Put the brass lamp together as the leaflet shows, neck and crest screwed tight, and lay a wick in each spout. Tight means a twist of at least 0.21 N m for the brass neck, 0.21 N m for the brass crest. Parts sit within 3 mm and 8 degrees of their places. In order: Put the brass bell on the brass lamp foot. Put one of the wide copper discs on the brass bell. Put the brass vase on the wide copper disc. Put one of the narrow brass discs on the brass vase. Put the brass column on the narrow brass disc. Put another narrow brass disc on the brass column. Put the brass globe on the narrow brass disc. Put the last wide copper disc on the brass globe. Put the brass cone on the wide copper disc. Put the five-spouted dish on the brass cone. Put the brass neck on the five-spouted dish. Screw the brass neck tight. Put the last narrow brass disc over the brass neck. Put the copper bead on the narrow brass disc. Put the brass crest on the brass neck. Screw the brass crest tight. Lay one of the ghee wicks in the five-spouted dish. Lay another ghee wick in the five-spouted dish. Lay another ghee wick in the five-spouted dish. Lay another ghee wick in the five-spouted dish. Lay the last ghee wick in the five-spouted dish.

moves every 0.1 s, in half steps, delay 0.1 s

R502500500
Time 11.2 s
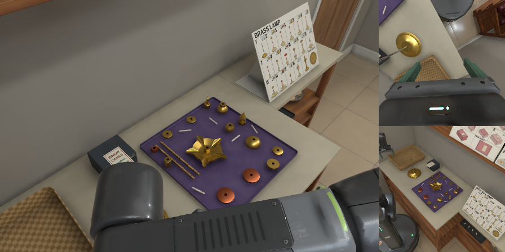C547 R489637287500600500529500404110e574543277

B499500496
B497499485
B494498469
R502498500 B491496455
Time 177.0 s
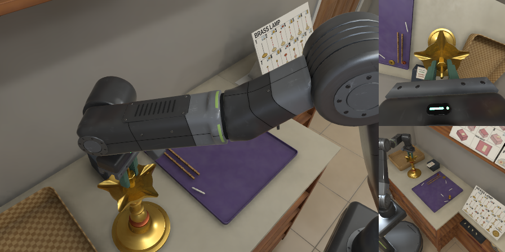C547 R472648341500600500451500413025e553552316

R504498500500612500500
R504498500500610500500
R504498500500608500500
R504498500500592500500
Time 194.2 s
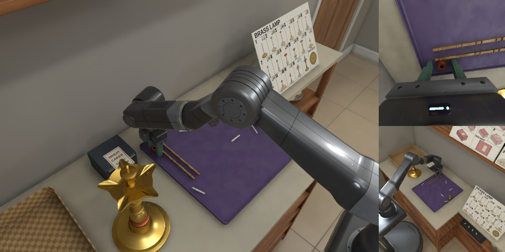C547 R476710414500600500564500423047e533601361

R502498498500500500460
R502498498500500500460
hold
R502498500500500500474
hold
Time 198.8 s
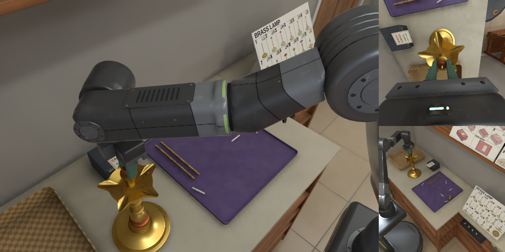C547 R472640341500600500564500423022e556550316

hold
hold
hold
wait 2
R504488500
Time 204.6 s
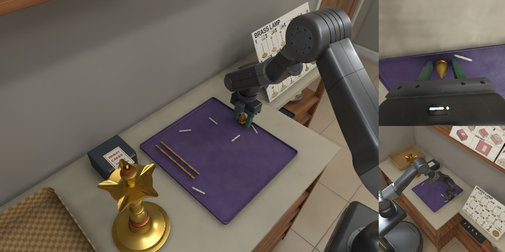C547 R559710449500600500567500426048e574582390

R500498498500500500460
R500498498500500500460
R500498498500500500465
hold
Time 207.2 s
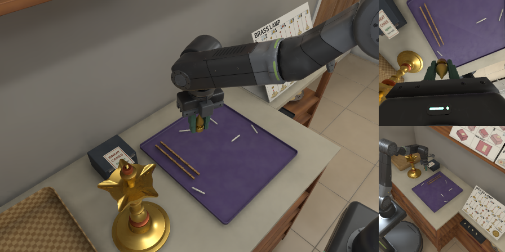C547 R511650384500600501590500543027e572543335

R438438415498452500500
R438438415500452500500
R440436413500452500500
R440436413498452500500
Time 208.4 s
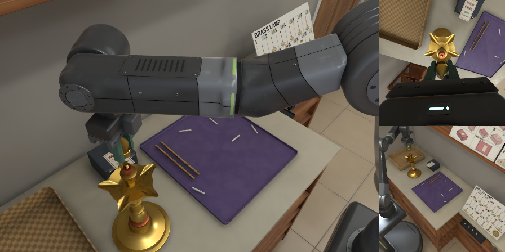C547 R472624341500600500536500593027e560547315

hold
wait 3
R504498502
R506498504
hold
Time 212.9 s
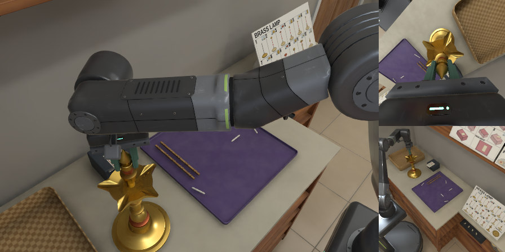C547 R472635341500600500401500488027e557549315

R504502500500610500500
R504502500500610500500
R504502500500612500500
R504502502500608500500
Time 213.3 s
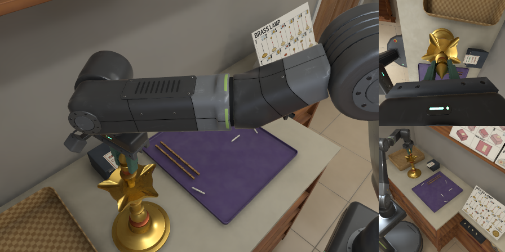C547 R472635341500600500423500564027e557549315

R504502502500590500500
R504502502500568500500
R504500502500538500500
R504500502500514500500
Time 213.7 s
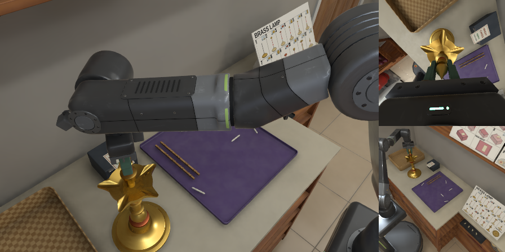C547 R472635341500600500479500598027e557549316

hold
hold
R504502502500500500514
hold
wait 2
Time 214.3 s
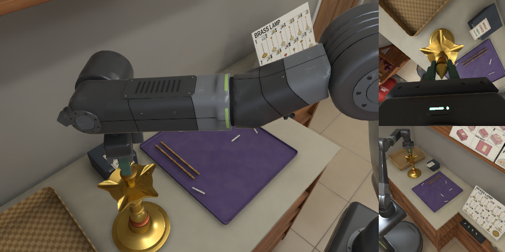C547 R472635341500600500485500599027e557549316

hold
hold
R502496498500494502500
R502496498500474502500
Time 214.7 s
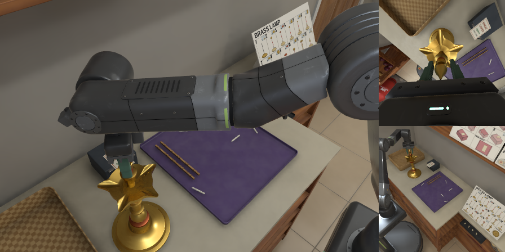C547 R472636342500600500485500599041e557549316

R502496500500448500500
R502498500502420500500
R502498500500400500500
R504498500500392500500
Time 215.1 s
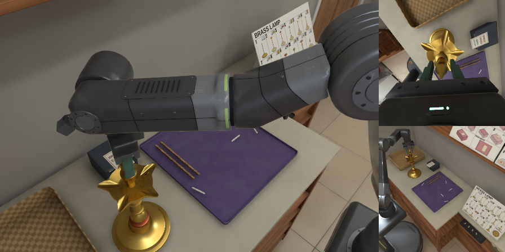C547 R472635341500600500452500587041e557549315

R504498502500390500500
R504498500500390500500
R502498500500390500500
R502498500500388500500
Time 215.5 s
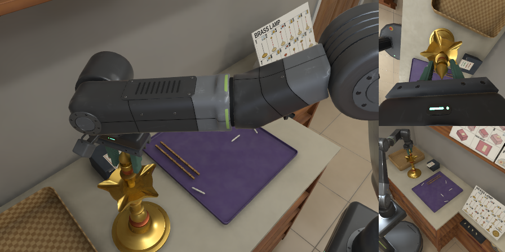C547 R472635341500600500403500526041e557549315

R504498500500388500500
R504498500500390500500
R504498500500390500500
R502498500500388500500
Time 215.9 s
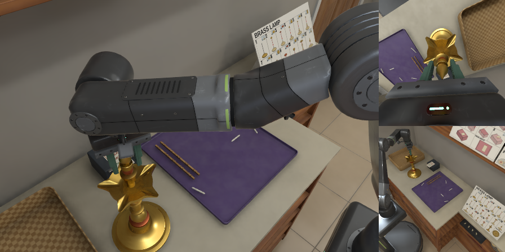C547 R472635341500600500415500447041e557549315

R502498500500388500500
R504498500500390500500
R504498500500390500500
R504498500500390500500
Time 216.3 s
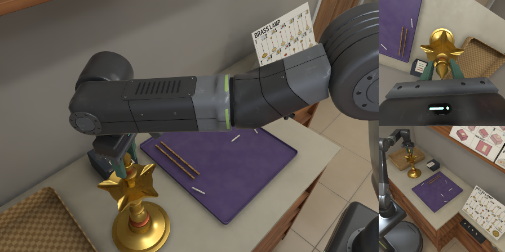C547 R472635341500600500480500402041e557549315

R502498500500388500500
R502498500500388500500
R502498500500390500500
R504498500500390500500
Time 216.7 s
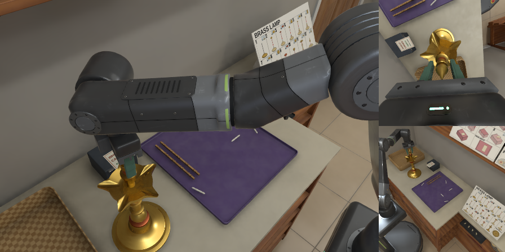C547 R472635341500600500558500419041e557549315

R504498500500390500500
R504498500500388500500
R502498500500388500500
R502498500500390500500
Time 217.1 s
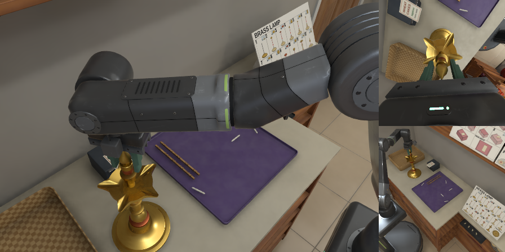C547 R472635341500600500599500487041e557549315

R504498500500390502500
R504498502500388502500
R504498502500392500500
R502498500500410500500
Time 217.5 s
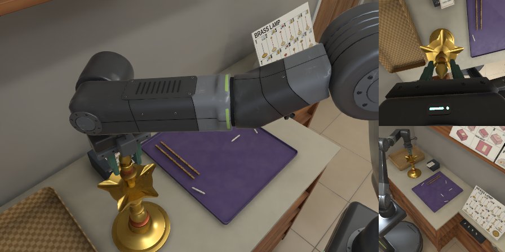C547 R472635341500600500577500563041e557549315

R502498500500432500460
R504498500500462500500
hold
hold
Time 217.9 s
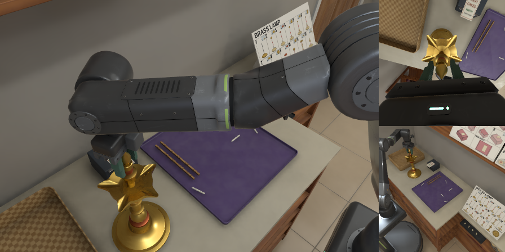C547 R472635341500600500538500592041e557549315

hold
hold
R504498502500504500500
R504498502500524500500
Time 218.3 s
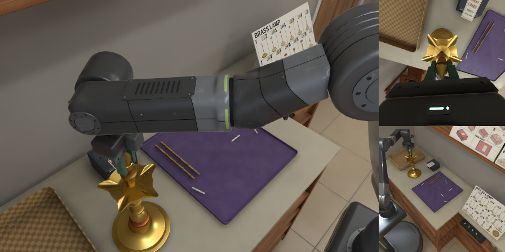C547 R472635341500600500536500593026e557549315

R504498502500552500500
R504498502500580500500
R504498502500600500500
R504498502500610500500
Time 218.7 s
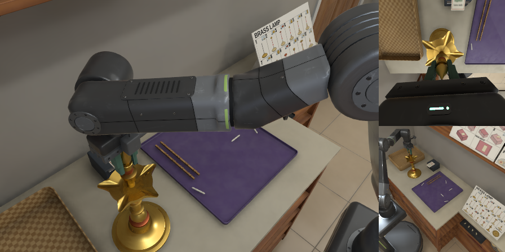C547 R472635341500600500572500569026e557549315

R504498502500612500500
R504498502500614500500
R504498502500614500500
R504498502500612500500
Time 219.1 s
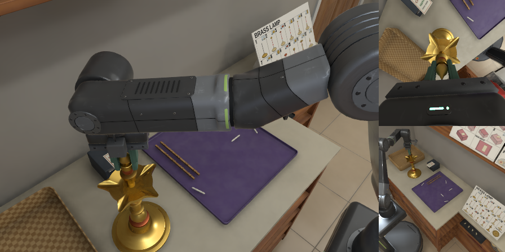C547 R472635341500600500600500495026e557549316

R504498502500612500500
R504498502502612500500
R504498502502614500500
R504498502500614500500
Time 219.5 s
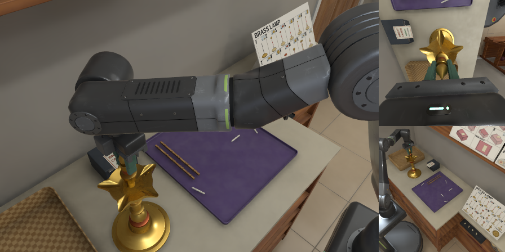C547 R472635341500600500565500424026e557549315

R504498502500612500500
R504498502500612500500
R504498502500612500500
R504498502500612500500
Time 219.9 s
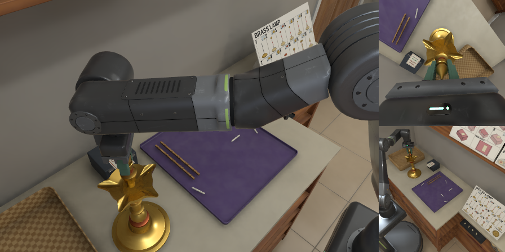C547 R472635341500600500489500401026e557549316

R504498502500612500500
R504498502500612500500
R504498500500614500500
R504498500500614500500
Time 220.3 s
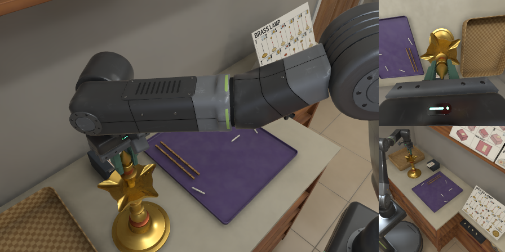C547 R472635341500600500420500440026e557549315

R504498500500612500500
R504498500500610500500
R504498500500610500500
R504498500500612500500
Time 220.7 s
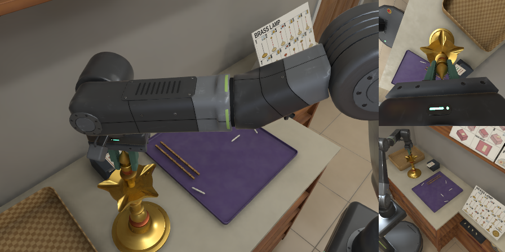C547 R472636341500600500402500518026e557549315

R504498500500612500500
R504498502500612500500
R504498502500608500500
R504498500500590500500
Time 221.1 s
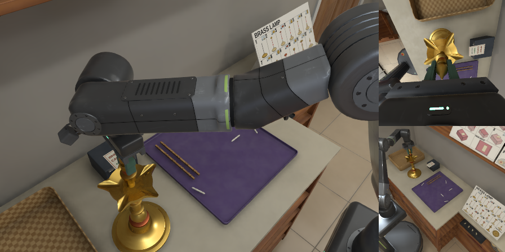C547 R472636341500600500446500584026e557549315

R504498500500568500500
R504498500500538500500
hold
hold
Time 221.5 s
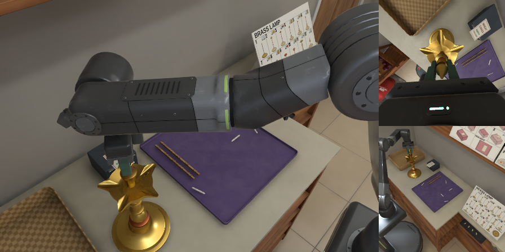C547 R472636341500600500485500599026e557549315

hold
R504498502500500500515
hold
hold
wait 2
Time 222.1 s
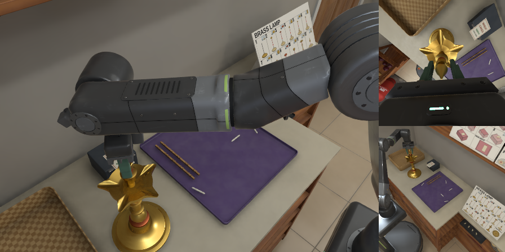C547 R472636341500600500485500599041e557549315

hold
R502498498500486500500
R502498498500462500500
R502498500500434500500
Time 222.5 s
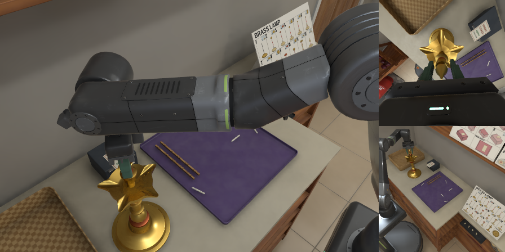C547 R472636341500600500477500597041e557549315

R504498500500410500500
R504498500500396500500
R504498500498390500500
R502498500498388500500
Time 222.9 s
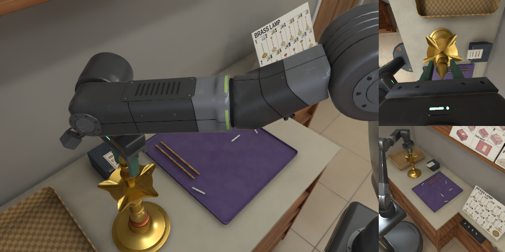C547 R472636341500600501422500562041e557549315

R502500502500388500500
R504498500500390502500
R504498500500390500500
R504498500500390500500
